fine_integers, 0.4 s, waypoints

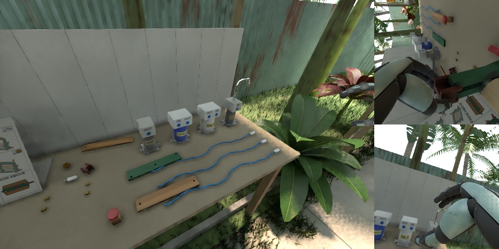R 400 -424 412, 48 62 -62, 80 -2 60, 62, tips 13 2 104, 17 77 106, 3 76 105. L 263 595 228, 65 26 -71, -37 93 0, 29, tips 13 -19 104, 18 -60 105, 4 -61 105. Base. Camera 131 -7 576, 81 -7 -58, -8 -100 1
40048,-42417,41224,-17745,-21831,-13610,6196,1257,194,10436,1743,7688,10561,329,7611,10523,26284,59520,22846,-4449,23293,1837,2872,1275,-1930,10420,1780,-6034,10521,352,-6090,10488,0,0,0

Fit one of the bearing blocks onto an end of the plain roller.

40015,-42403,41239,-17746,-21832,-13608,6175,1258,221,10438,1737,7748,10546,333,7629,10524,26335,59479,20123,-4504,23328,1709,1381,1403,-3406,10061,1742,-4987,10292,363,-5650,10385,8,-11,1
